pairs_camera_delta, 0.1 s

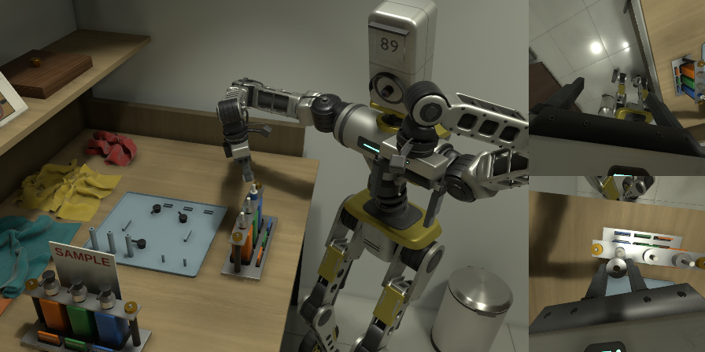R -49 -7 1394, 21 80 57, 14 55 -82, 33. L 258 54 902, -4 83 55, -67 -43 61, 110. Base. Camera 977, 4 -83 -55

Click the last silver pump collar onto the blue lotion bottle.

R: position x=+2 y=+2 z=+1 rotation rx=+0.2 ry=+0.1 rz=+0.0 grip=-8
